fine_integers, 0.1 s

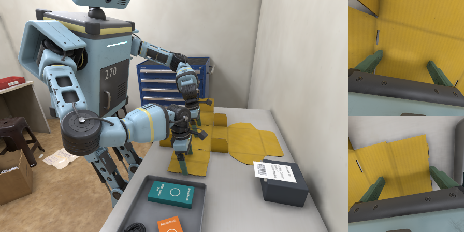R 477 -218 22, 15 4 -99, 2 -100 -4, 110. L 481 52 16, 21 0 -98, 0 -100 0, 110. Base. Camera 596 -809 518, -24 87 -44, 97 25 -5
47713,-21782,2157,-30961,-272,-2313,11000,48108,5212,1649,-31226,-71,-3359,10970,0,0,0

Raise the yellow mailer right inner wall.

47708,-20895,3471,-30778,-326,-2283,11000,47967,5231,565,-31222,-79,-3253,10987,-1,2,0
